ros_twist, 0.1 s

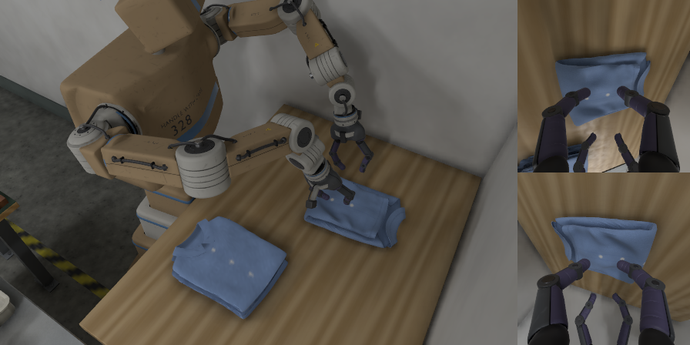R 533 -40 906, 32 31 -90, -95 14 -29, 40, tips 0 -29 146, 0 28 146. L 544 87 907, 28 -11 -95, 95 -7 29, 40, tips 0 28 146, 0 -28 146. Base. Camera 622 -723 1744, -28 61 -74, 92 39 -2

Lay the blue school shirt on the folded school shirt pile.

right_twist: {linear: {x: -0.091, y: 0.003, z: -0.023}, angular: {x: -0.04, y: 0.23, z: 0.08}}
right_gripper: {position: 0.040}
right_thumb: {thumb_x: 0.000, thumb_y: 0.000, thumb_z: 0.000}
right_index: {index_x: 0.000, index_y: 0.000, index_z: 0.000}
left_twist: {linear: {x: -0.085, y: 0.016, z: -0.024}, angular: {x: 0.12, y: 0.22, z: 0.00}}
left_gripper: {position: 0.040}
left_thumb: {thumb_x: 0.000, thumb_y: 0.000, thumb_z: 0.000}
left_index: {index_x: 0.000, index_y: 0.000, index_z: 0.000}
cmd_vel: {linear: {x: 0.000, y: 0.000}, angular: {z: 0.00}}
